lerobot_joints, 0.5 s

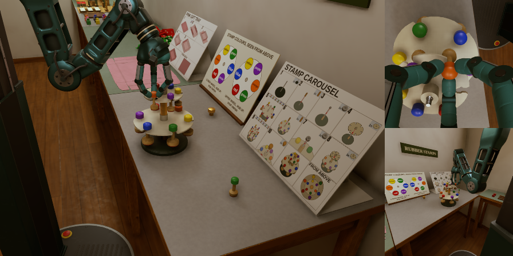R joints -6 1 139 -21 -105 -161, 376 -13 1072, -1 -2 -100, -90 43 0, 15, tips 0 -15 152, 15 8 152, -13 8 152. Torso joints 828. Base. Camera 452 -903 1451, 4 87 -49, 100 -3 2
{"j1.pos": -5.7, "j2.pos": 1.4, "j3.pos": 139.4, "j4.pos": -21.4, "j5.pos": -104.8, "j6.pos": -161.5, "grip.pos": 10, "thumb_x.pos": 0.0, "thumb_y.pos": -15.4, "thumb_z.pos": 151.7, "index_x.pos": 14.6, "index_y.pos": 8.4, "index_z.pos": 152.1, "middle_x.pos": -13.4, "middle_y.pos": 7.7, "middle_z.pos": 152.1, "t1.pos": 828.0, "forward.pos": 0.0, "left.pos": 0.0, "turn_left.pos": 0.0}

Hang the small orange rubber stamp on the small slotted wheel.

{"j1.pos": -8.0, "j2.pos": 0.3, "j3.pos": 137.0, "j4.pos": -22.4, "j5.pos": -102.1, "j6.pos": -158.7, "grip.pos": 0, "thumb_x.pos": 0.0, "thumb_y.pos": -8.9, "thumb_z.pos": 148.6, "index_x.pos": 5.3, "index_y.pos": 2.9, "index_z.pos": 147.1, "middle_x.pos": -3.8, "middle_y.pos": 2.0, "middle_z.pos": 147.0, "t1.pos": 827.9, "forward.pos": -0.2, "left.pos": 0.0, "turn_left.pos": 0.0}
